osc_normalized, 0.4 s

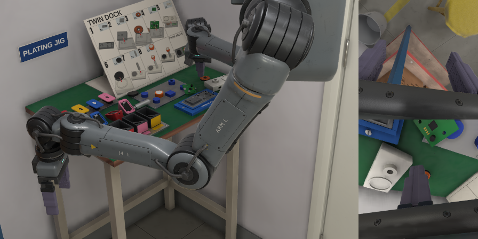R 237 -695 884, -5 -33 -94, 99 -15 0, 0. L 540 102 919, 0 0 -100, 0 100 0, 94. Base. Camera 111 1174 1783, 10 -86 -51, -99 -10 -3

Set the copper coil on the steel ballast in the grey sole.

[-0.010, -0.062, 0.021, 0.055, -0.011, -0.007, 0.15, 0.000, 0.000, 0.000, 0.000, 0.000, 0.000, -1.00, 0.000, 0.000, 0.000]
